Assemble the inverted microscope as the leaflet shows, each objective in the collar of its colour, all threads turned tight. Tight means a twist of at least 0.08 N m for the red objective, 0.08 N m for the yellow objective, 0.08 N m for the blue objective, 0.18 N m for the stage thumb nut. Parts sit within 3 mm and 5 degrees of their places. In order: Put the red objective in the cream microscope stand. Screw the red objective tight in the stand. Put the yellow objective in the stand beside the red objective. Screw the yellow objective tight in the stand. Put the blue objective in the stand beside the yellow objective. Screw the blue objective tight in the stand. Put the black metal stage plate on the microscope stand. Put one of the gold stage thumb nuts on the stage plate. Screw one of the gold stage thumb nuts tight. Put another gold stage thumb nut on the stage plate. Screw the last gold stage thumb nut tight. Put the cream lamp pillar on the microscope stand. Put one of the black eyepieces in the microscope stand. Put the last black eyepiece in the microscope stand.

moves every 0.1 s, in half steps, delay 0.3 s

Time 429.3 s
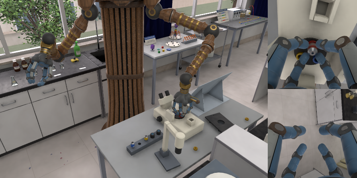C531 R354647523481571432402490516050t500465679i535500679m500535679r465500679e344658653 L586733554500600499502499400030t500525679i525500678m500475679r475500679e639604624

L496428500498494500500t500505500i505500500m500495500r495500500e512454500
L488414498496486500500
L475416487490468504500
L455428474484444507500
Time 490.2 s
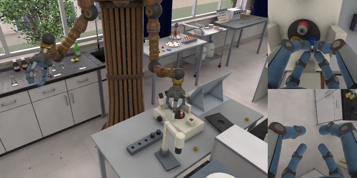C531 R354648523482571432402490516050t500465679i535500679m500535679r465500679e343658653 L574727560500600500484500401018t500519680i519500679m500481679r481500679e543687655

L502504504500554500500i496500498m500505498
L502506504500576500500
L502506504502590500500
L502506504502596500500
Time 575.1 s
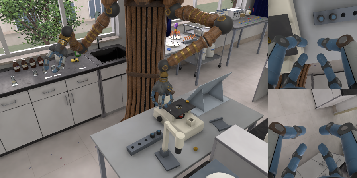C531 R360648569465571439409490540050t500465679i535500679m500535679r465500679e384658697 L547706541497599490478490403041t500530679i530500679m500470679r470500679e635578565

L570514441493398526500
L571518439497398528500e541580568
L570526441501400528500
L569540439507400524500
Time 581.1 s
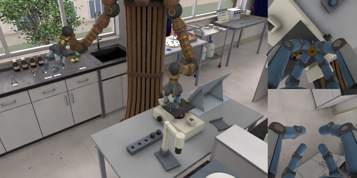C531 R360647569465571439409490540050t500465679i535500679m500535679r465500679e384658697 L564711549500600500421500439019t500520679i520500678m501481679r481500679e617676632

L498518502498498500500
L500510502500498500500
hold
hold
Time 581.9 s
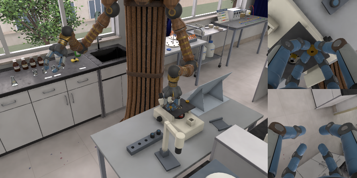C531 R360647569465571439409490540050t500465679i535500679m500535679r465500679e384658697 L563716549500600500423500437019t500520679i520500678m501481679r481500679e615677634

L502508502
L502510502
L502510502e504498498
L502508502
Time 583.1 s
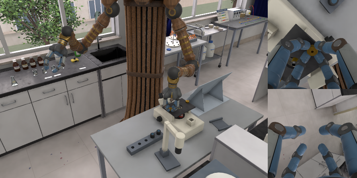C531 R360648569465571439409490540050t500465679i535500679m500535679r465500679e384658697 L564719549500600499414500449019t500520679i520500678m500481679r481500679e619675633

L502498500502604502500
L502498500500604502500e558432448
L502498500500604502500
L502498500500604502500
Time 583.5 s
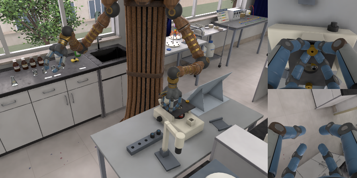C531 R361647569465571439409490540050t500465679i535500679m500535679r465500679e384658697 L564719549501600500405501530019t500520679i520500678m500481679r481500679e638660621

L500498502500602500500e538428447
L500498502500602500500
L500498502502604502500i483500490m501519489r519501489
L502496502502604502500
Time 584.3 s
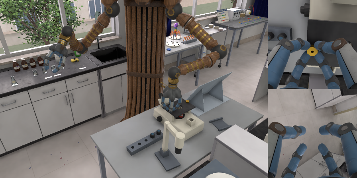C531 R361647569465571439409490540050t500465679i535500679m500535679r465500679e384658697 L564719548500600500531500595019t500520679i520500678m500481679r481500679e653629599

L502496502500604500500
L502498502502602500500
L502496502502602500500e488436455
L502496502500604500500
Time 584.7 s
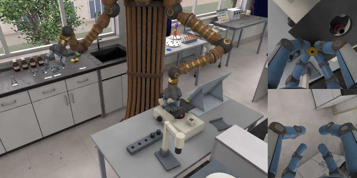C531 R361647569465571439409490540050t500465679i535500679m500535679r465500679e384658697 L564719548500600499589500545019t500520679i520500678m500481679r481500679e654615590

L502496502500604500500
L502496502500602500500
L502496502500602500500e476440461
L502496502500604500500
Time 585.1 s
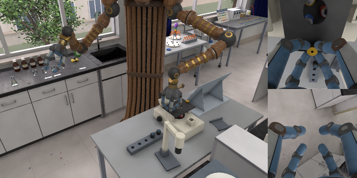C531 R360647569465571439409490540050t500465679i535500679m500535679r465500679e384658697 L563719548500600500595500469019t500520679i520500678m500481679r481500679e651602581

L502496502500604500500
L502496502500604500500
L502496502500602500500e465448467
L502496500500602500500
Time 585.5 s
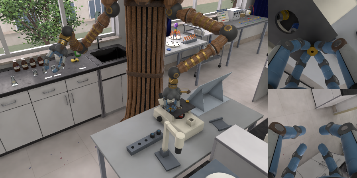C531 R360647569465571439409490540050t500465679i535500679m500535679r465500679e384658697 L563719549500600500554500416019t500520679i520500678m500481679r481500679e648592575

L502496500498604500500
L502496500498604500500
L502496500500602498500
L502496500500600498500t500490494i487500493m501515492r514501492e455454472
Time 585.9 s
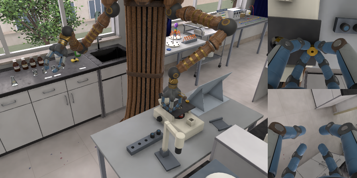C531 R361647569465571439409490540050t500465679i535500679m500535679r465500679e384658697 L564719549500600500478500402019t500520679i520500678m500481679r481500679e641581569

L502496500500582500500t500496498i495500498m500505498r505500498
L502496500500554500500t500501500i501500500m500499500r499500500
L502496500500508500500t500501500i501500500m500499500r499500500
L502498502500466500500t500502499i502500499m500499499r499500499
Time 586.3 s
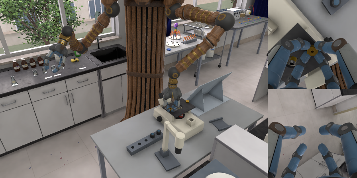C531 R360647569465571439409490540050t500465679i535500679m500535679r465500679e384658697 L564719549500600500412500453020t500520679i520500678m500481679r480500679e631570562

L502500502500430500500i502500499m501498499r499500499
L500500502498406502500t500505500i505500500m500494499r495500499e531538517
L500500502498396502500t500504501r495500500
L502498502500396500500i503500501
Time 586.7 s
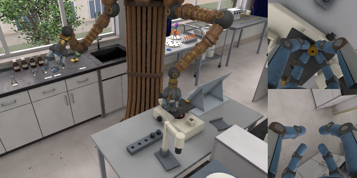C531 R360647569465571439409490540050t500465679i535500679m500535679r465500679e384658697 L564719548500600500411500455024t500522679i522500678m500479679r478500679e632570563

L502500502500398500500
L500500502500398500500
L500500502500396500500e523548523
L500500502500396500500
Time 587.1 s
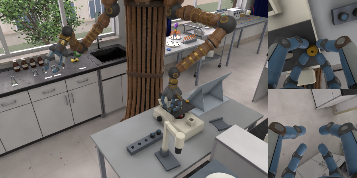C531 R361647569465571439409490540050t500465679i535500679m500535679r465500679e384658697 L564718548500600500474500403034t500527679i526500678m500473678r473500679e642582569

L500500502500398500500
L500500504498398500500
L502498502498398500500
L502498502500398500500e515554531
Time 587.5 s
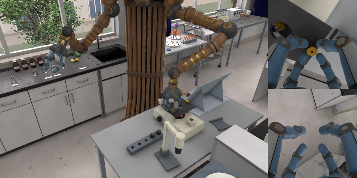C531 R361647569465571439409490540050t500465679i535500679m500535679r465500679e384658697 L564719548500600500542500409034t500527679i527500679m500473678r473500679e647590574

L500500502500398500500
L500500502500396500500
L500500502500396500500e507564536
L500500502500398500500
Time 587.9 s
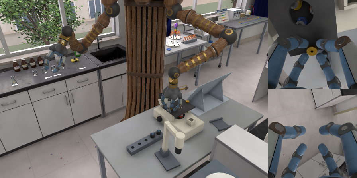C531 R361647569465571439409490540050t500465679i535500679m500535679r465500679e384658697 L564718548500600500597500474034t500527679i527500679m500473678r473500679e652605584

L500500502498398500500e501560536
L500500502498398500500
L500500504500398500500
L502500502500396500500e488566542
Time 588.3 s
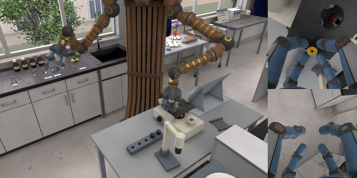C531 R361647569465571439409490540050t500465679i535500679m500535679r465500679e384658697 L564719548500600500586500550034t500527679i527500679m500473678r473500679e654619593

L502498502500396500500
L500500502500398500500
L500500502500398500500e474568541
L500500502498398498500
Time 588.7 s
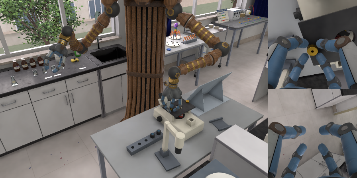C531 R361647569465571439409490540050t500465679i535500679m500535679r465500679e384658697 L564719548500600500534500594034t500527679i527500679m500473678r473500679e653630600

L500500502498398498500
L500500502500400500500t500496500i498500500m500502501r503500500e458566544
L502498502500418500500t500494500i495500500m500504501r505500500
L502498502498442498500t500494500m500505500r505500500
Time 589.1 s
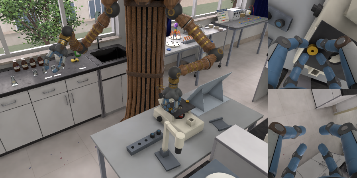C531 R361647569465571439409490540050t500465679i535500679m500535679r465500679e383658697 L564719548500600500458500591034t500527679i527500679m500473678r473500679e648645611

L500500502498470498500t500494500i495500500m500506500r506500500
Lt500500499i495500500m500506500r506500500
Li495500500m500506500r501500500
Lt500494497i496500498m500505497r505500497
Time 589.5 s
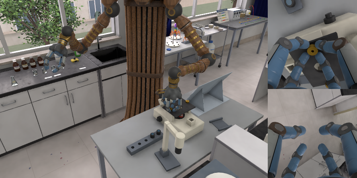C531 R360647569465571439409490540050t500465679i535500679m500535679r465500679e384658697 L564718548500600500412500547025t500522680i523500679m500477679r477500679e639658620

L502500502500504500500t500488495i489500493m500511493r513500492
L502500502500522500500t500484493i483500489m500517489r520499489
L502500502500544500500t500484492i482500489m500519489r520500489e523466473
L502498502500572500500
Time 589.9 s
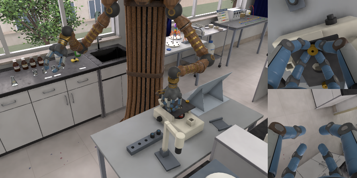C531 R360647569465571439409490540050t500465679i535500679m500535679r465500679e384658697 L564718548500600500411500546022t500522679i520500680m500480680r478500680e639658620

L502500500500594500500t500486493
L502500500500602500500i482501490e536430445
L502498500500604500500
L502500500500604500500
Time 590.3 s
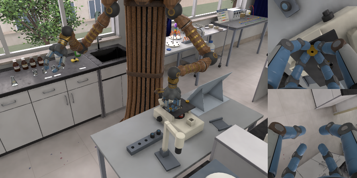C531 R360647569465571439409490540050t500465679i535500679m500535679r465500679e384658697 L563719549500600500437501578019t500519679i520500678m500480679r480499679e646648613

L502500500502604502500e520428451
L502498500502606502500
L502500500500604500500
L502500500500604500500e506432452
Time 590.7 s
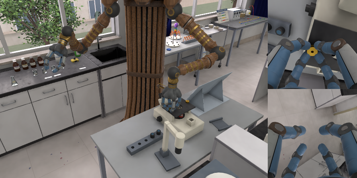C531 R360647569465571439409490540050t500465679i535500679m500535679r465500679e384658697 L564719549501600499510500599019t500519679i519500678m500480679r480499679e652633602

L502498500500604500500
L502498500500604500500
L500498502500604502500m498519489r518502490e492434456
L500498502500604502500
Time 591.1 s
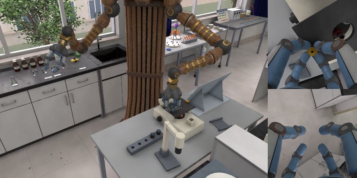C531 R361647569465571439409490540050t500465679i535500679m500535679r465500679e384658697 L564719549500600500578500563019t500519679i520500678m501480679r481499678e654618592

L500498502500604500500
L500498502500604500500
L502498502500602500500e478442461
L502498502500602500500
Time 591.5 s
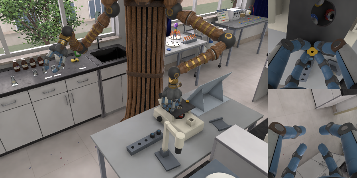C531 R361647569465571439409490540050t500465679i535500679m500535679r465500679e384658697 L564719548500600500600500499019t500519679i520500678m500480679r480499678e653607585

L500498502500604500500
L500498502500602500500
L502498502500602500500
L502498502502602500500e465448467
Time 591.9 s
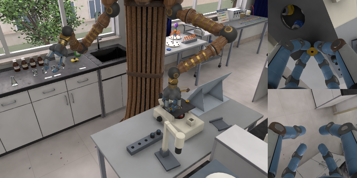C531 R360647569465571439409490540050t500465679i535500679m500535679r465500679e384658697 L564719548500600499563499422019t500519679i520500678m500480679r480499679e647592575

L502498502502602500500
L500498502500604500500
L502498502500604500500e459454470
L502498502500602500500
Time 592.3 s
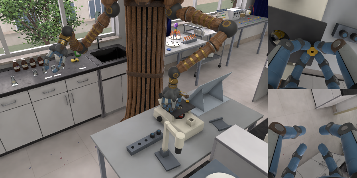C531 R361647569465571439409490540050t500465679i535500679m500535679r465500679e384658697 L564719548500600500490500401019t500519679i520500678m500480679r480499679e641581569

L502498502500598500500t500490494i486500492m499514492r514502492
L502498502500580500500t500496499i495500498m500505498r505501498
L502498502500554498500t500501500i501500500m500499500r499500500
L502498502500510500500t500501500i501500500m500499500r499500500
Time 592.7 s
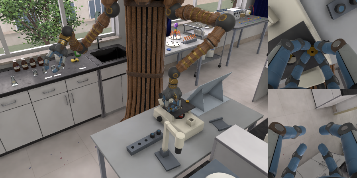C531 R360647569465571439409490540050t500465679i535500679m500535679r465500679e384658697 L564719548500600500429500430019t500519679i520500678m500480679r480500679e635573564

L502500502500466500500t500502499i502500499m500499499r499500499e510512504
L502500502500428500500t500502499i502500499m500498499r498500499
L502500502500406500500t500506500i505500500m500495500r495500500
L502500502500398500500t500505500m500495500e535542521
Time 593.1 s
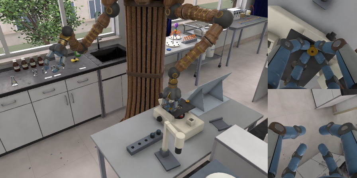C531 R360648569465571439409490540050t500465679i535500679m500535679r465500679e384658697 L564719548500600500409500458023t500521680i521500679m500478679r478500679e632570563

L502500502500396500500m500497500
L500500502500396500500
L500500502498398500500
L502498502498398500500e527546525
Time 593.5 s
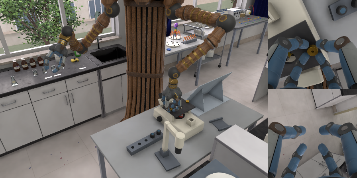C531 R361647569465571439409490540050t500465679i535500679m500535679r465500679e384658697 L564719548500600500449500414032t500526679i525500678m500474679r474500679e638577566

L502500502500398500500
L500500502500398500500
L500498502500396500500
L500500502500396500500e519554531
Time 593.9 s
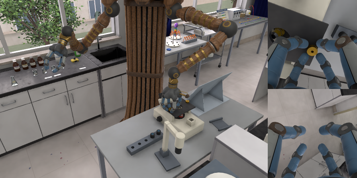C531 R361647569465571439409490540050t500465679i535500679m500535679r465500679e384658697 L564719548500600500525500403034t500527679i527500679m500473678r473500679e645587572

L500500502500398500500
L500500502498398500500
L502500502498398500500
L500500504500398500500e507560534
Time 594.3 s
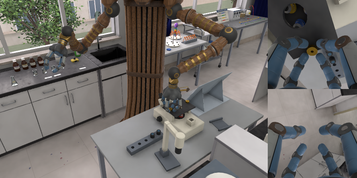C531 R361647569465571439409490540050t500465679i535500679m500535679r465500679e384658697 L564719548500600500591500458034t500527679i527500679m500473678r473500679e651602581

L500500502500396500500
L500500500500396500500
L500500502500398500500e496564538
L502500504500398500500
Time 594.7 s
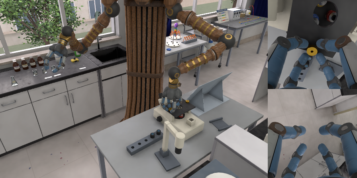C531 R361647569465571439409490540050t500465679i535500679m500535679r465500679e384658697 L564719549500600500597500525034t500527679i527500679m500473678r473500679e654612588

L502498502498398500500
L500498502498398500500e484566541
L500500502500398500500
L500500502500396500500
